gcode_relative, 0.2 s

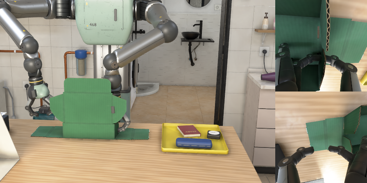R 502 -215 75, 0 14 -99, 0 99 14, 35, tips 0 -27 129, 23 103 129, 0 26 131, -23 100 132. L 519 115 17, 3 8 -100, 1 100 8, 0, tips 0 11 129, 23 -91 139, 0 -5 131, -23 -85 141. Base. Camera 2025 313 595, -97 -7 -25, -7 100 1

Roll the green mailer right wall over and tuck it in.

T1 G91 G1 X-0.4 Y-15.7 Z-32.3 A0.6 B-0.1 C0.0 S34.9
T2 G91 G1 X-0.1 Y-0.5 Z0.1
